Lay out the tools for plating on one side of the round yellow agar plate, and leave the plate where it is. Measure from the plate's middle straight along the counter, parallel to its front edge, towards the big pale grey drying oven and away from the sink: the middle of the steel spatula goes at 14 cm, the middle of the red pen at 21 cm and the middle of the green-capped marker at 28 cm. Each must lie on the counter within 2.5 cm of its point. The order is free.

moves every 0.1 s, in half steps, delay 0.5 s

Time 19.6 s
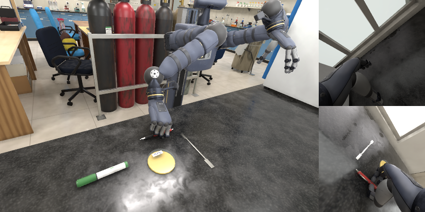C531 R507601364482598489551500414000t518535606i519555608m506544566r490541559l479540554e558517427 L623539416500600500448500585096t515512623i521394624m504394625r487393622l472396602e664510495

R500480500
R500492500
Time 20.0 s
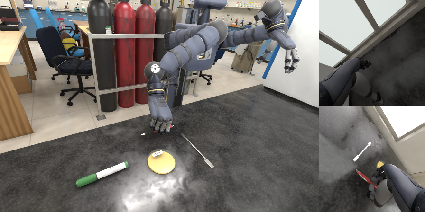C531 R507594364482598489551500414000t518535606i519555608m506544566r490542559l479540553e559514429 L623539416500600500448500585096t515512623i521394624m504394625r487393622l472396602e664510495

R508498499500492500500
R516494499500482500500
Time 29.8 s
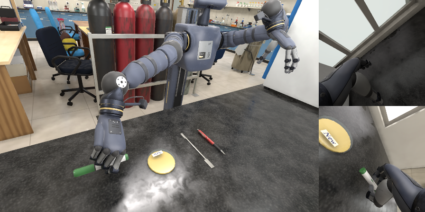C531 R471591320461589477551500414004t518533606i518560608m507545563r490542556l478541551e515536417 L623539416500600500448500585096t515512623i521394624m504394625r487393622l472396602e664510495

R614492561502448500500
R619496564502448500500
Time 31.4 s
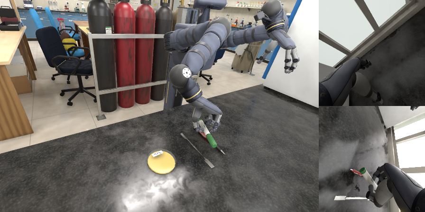C531 R556589361511589455597501525004t518533606i518560608m507545563r490542556l478541551e563509433 L623539416500600500448500585096t515512623i521394624m504394625r487393622l472396602e664510495

R502532502500498498500
R498520500
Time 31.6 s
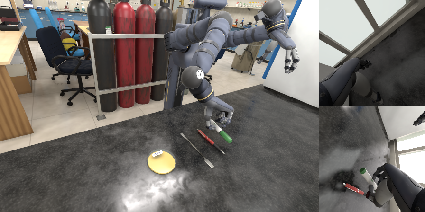C531 R564589365517589457593501538004t518533606i518560608m507545563r490542556l478541551e563507434 L623539416500600500448500585096t515512623i521394624m504394625r487393622l472396602e664510495

R500512500
hold
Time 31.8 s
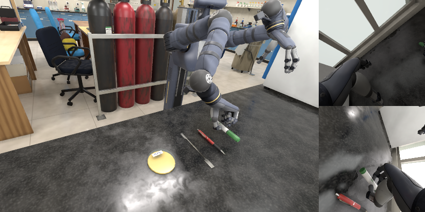C531 R570592368521589460587501549004t518533606i518560608m507545563r490542556l478541551e562507434 L623539416500600500448500585096t515512623i521394624m504394625r487393622l472396602e664510495

Rt499504499i502492496r499501499l500501500
hold
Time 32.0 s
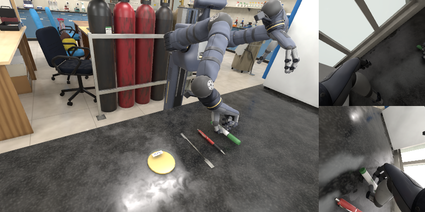C531 R572597369523589461586501551004t518533606i518560608m507545563r490542556l478541551e563509433 L623539416500600500448500585096t515512623i521394624m504394625r487393622l472396602e664510495

hold
R500502500t500502499i500496498
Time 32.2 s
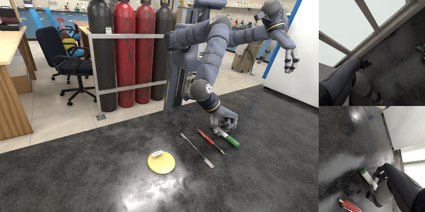C531 R572599369523589461586500551004t518533606i518560608m507545563r490542556l478541551e562511432 L623539416500600500448500585096t515512623i521394624m504394625r487393622l472396602e664510495

R500504500t501500500i499500500r501499500l500499500
R500502500t500499500i499502500
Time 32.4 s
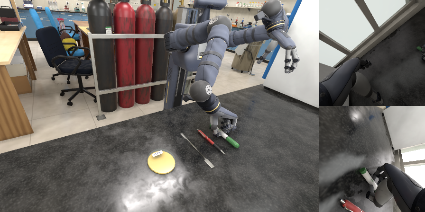C531 R572600369523589461586500551004t518533606i518560608m507545563r490542556l478541551e562511432 L623539416500600500448500585096t515512623i521394624m504394625r487393622l472396602e664510495

R500500500t501497501i500503500
R500492500t500496500i500504500
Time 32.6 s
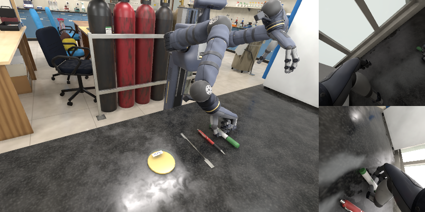C531 R572600369523589461586500551004t518533606i519559608m507545563r490543556l478542551e562511432 L623539416500600500448500585096t515512623i521394624m504394625r487393622l472396602e664510495

R500480500t500499500i500499500
R500458502498500500500t499493500i499508500m500499504r500499502l501500501
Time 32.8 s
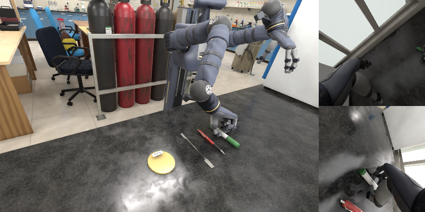C531 R572600369523589461586500551005t517532606i519560608m507545563r490543556l478542551e562511432 L623539416500600500448500585096t515512623i521394624m504394625r487393622l472396602e664510495

R497442504496500497500t498486502i498516500m500499506r500499506l501498505
R495426507491500494500t496483509i497519508m500500506r499499505l500499504e488440524
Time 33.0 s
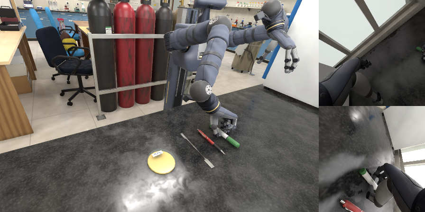C531 R572600369523589461586500551007t518531607i518562608m507545563r491542556l478541551e562511432 L623539416500600500448500585096t515512623i521394624m504394625r487393622l472396602e664510495

R494418511485500492500t497487508i498514508m500500506l500499503e475424530
R492420513482500489500m500500505r499501504l500500502e474428534
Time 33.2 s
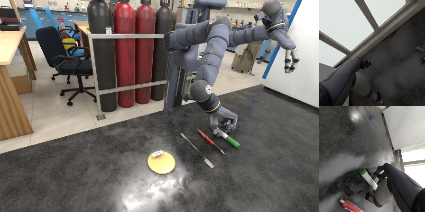C531 R572599369523589461586500551010t518529607i518563608m507545563r491542556l478541551e562511432 L623540416500600500448500585096t515512623i521394624m504394625r487393622l472396602e664510495

R492430515482500489500t500497501m500500504
R494450511485500492500l500500502
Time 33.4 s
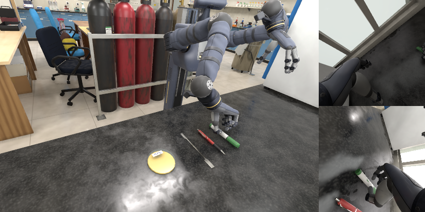C531 R572594369524589460586500551014t517526607i517567608m507544565r491541557l478541552e563509433 L623539416500600500448500585096t515512623i521394624m504394625r487393622l472396602e664510495

R497470508489500492500r500500502
R497488504l501500502
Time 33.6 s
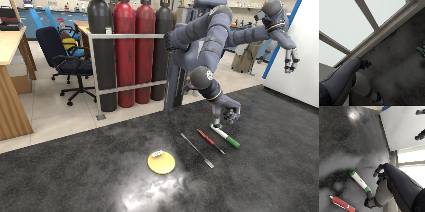C531 R571586370526586457586500551033t515514613i515581613m507544569r490541561l478540555e562503435 L623539416500600500448500585096t515512623i521394624m504394625r487393622l472396602e664510495

Rr500499501
hold
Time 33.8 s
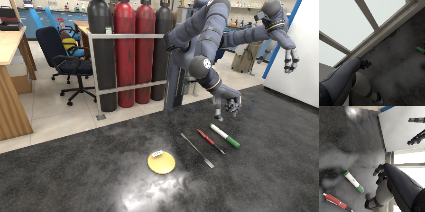C531 R570577371529582450586500551039t514510615i515584616m507544573r490541563l478540556e559495439 L623539416500600500448500585096t515512623i521394624m504394625r487393622l472396602e664510495

Rl500499501
hold
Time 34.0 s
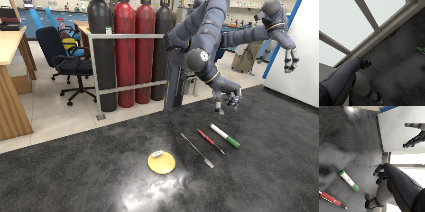C531 R570572372531578446586500551040t515509615i515584616m507544574r490541564l478540557e558490442 L623539416500600500448500585096t515512623i521394624m504394625r487393622l472396602e664510495

hold
hold
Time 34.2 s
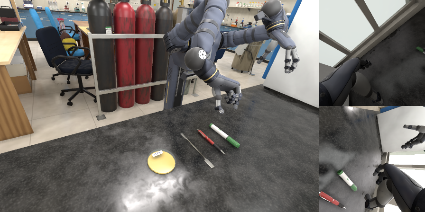C531 R570571372533577445586500551040t515509615i515584616m507544574r490541565l478540558e557489443 L623539416500600500448500585096t515512623i521394624m504394625r487393622l472396602e664510495

hold
hold
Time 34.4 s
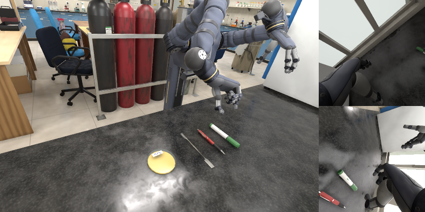C531 R570572372533577445586500551040t515509615i515584616m507544574r490541566l479540559e557489443 L623539416500600500448500585096t515512623i521394624m504394625r487393622l472396602e664510495

hold
hold
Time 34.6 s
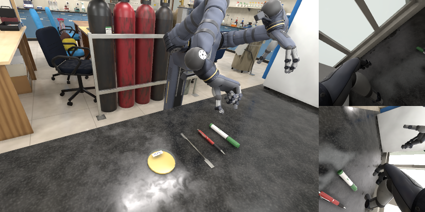C531 R570572372533577445586500551040t515509615i515584616m507544574r490540566l478539559e557489443 L623539416500600500448500585096t515512623i521394624m504394625r487393622l472396602e664510495

hold
hold
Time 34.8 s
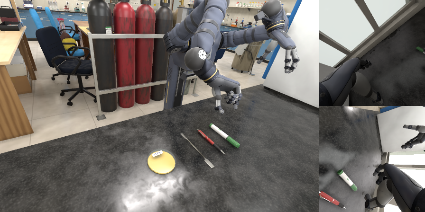C531 R570572372533577445586500551040t515509615i515584616m507544574r490540566l478539559e557489443 L623539416500600500448500585096t515512623i521394624m504394625r487393622l472396602e664510495

hold
hold
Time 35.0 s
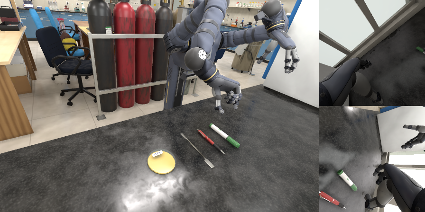C531 R570572372533577445586500551040t515509615i515584616m507544574r490540566l478539559e557489443 L623539416500600500448500585096t515512623i521394624m504394625r487393622l472396602e664510495

done
